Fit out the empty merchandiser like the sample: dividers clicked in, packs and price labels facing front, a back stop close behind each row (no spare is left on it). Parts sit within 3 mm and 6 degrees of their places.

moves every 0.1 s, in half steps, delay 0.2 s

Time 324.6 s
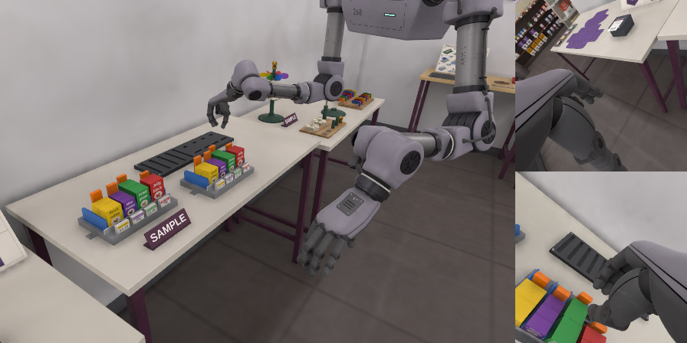C528 R469603542499600501414499551022t515528624i522565625m505565625r489540566l473538559e567568556 L540605377500600500588500548096t515512623i526395624m505394625r484394622l460398603e627562436

hold
hold
hold
hold
hold
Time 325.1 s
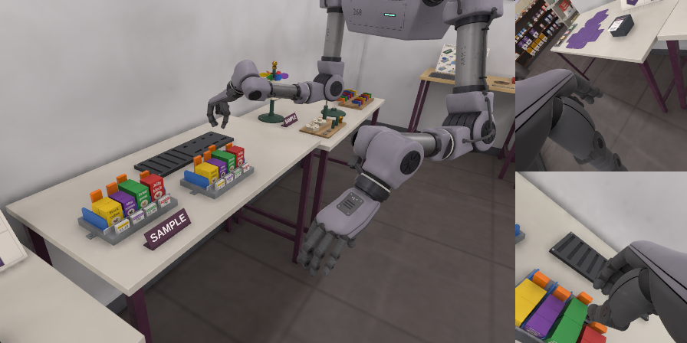C528 R469603542499600501414499551022t515528624i522565625m505565625r489540566l473538559e567568556 L540605377500600500588500548096t515512623i526395624m505394625r484394622l460398603e627562436

hold
hold
hold
hold
hold
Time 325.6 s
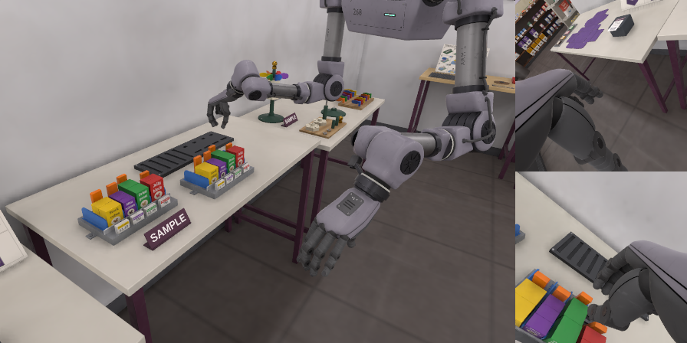C528 R469603542499600501414498551022t515528624i522565625m505565625r489540566l473538559e567568556 L540605377500600500588500548096t515512623i526395624m505394625r484394622l460398603e627562436

done
